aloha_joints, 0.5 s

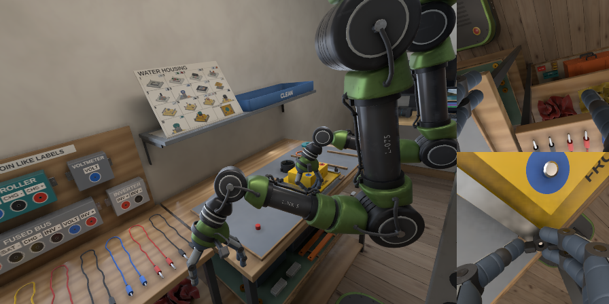R joints -24 -19 124 12 -72 158, 351 -83 68, -5 -6 -100, -71 -70 8, 16, tips 0 -17 144, 12 16 146, -12 17 146. L joints 41 -17 131 -20 -79 -152, 298 457 124, -1 1 -100, 33 94 1, 109, tips 0 64 146, 12 -63 147, -12 -63 147. Torso joints 669. Base. Camera -73 655 586, 74 -58 -35, -65 -74 -16
[0.708, -0.289, 2.283, -0.347, -1.375, -2.658, 0.87, 0.000, 0.064, 0.146, 0.012, -0.063, 0.147, -0.012, -0.063, 0.147, -0.411, -0.332, 2.167, 0.216, -1.256, 2.765, 0.13, 0.000, -0.017, 0.144, 0.012, 0.016, 0.146, -0.012, 0.017, 0.146, 0.669, 0.000, 0.000, 0.000]

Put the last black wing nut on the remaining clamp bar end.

[0.708, -0.290, 2.285, -0.346, -1.375, -2.658, 0.87, 0.000, 0.064, 0.146, 0.012, -0.063, 0.147, -0.012, -0.063, 0.147, -0.389, -0.447, 2.288, 0.266, -1.179, 2.731, 0.26, 0.000, -0.026, 0.146, 0.012, 0.024, 0.147, -0.012, 0.024, 0.146, 0.669, 0.000, 0.000, 0.000]
